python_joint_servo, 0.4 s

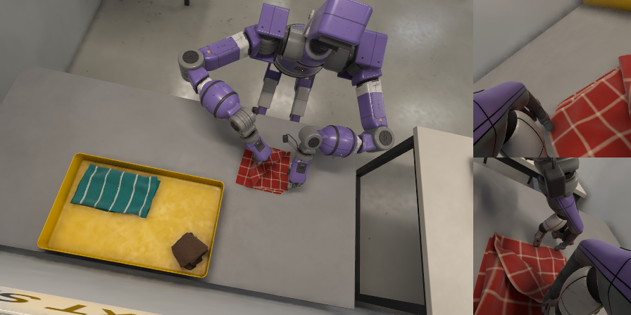R joints 117 56 -80 113 92 -58 -7, 505 -116 865, 0 0 -100, 47 88 0, 0, tips 14 40 124, 17 49 125, 6 45 63, -10 43 55. L joints 106 27 -76 110 39 -94 79, 551 29 815, -1 0 -100, -100 -7 1, 26, tips 15 -19 125, 15 -76 125, 6 -43 74, -10 -41 66. Torso joints 291. Base. Camera 939 -240 1882, -38 4 -93, -20 97 12
right.servo_j([2.051, 0.984, -1.401, 1.966, 1.607, -1.014, -0.125])
right.gripper.move(0.000)
right.move_thumb(0.014, 0.040, 0.124)
right.move_index(0.017, 0.049, 0.125)
right.move_middle(0.006, 0.045, 0.063)
right.move_ring(-0.010, 0.043, 0.055)
left.servo_j([1.846, 0.479, -1.332, 1.914, 0.683, -1.636, 1.371])
left.gripper.move(0.026)
left.move_thumb(0.015, -0.019, 0.125)
left.move_index(0.015, -0.076, 0.125)
left.move_middle(0.006, -0.043, 0.074)
left.move_ring(-0.010, -0.041, 0.066)
torso.move(0.291)
base.move(0.000, 0.000, 0.000)

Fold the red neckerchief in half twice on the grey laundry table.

right.servo_j([2.051, 0.983, -1.401, 1.964, 1.607, -1.015, -0.126])
right.gripper.move(0.001)
right.move_thumb(0.018, 0.063, 0.114)
right.move_index(0.022, 0.026, 0.113)
right.move_middle(0.006, 0.044, 0.063)
right.move_ring(-0.010, 0.042, 0.056)
left.servo_j([1.842, 0.479, -1.334, 1.907, 0.688, -1.630, 1.367])
left.gripper.move(0.018)
left.move_thumb(0.015, -0.025, 0.125)
left.move_index(0.015, -0.071, 0.125)
left.move_ring(-0.010, -0.041, 0.067)
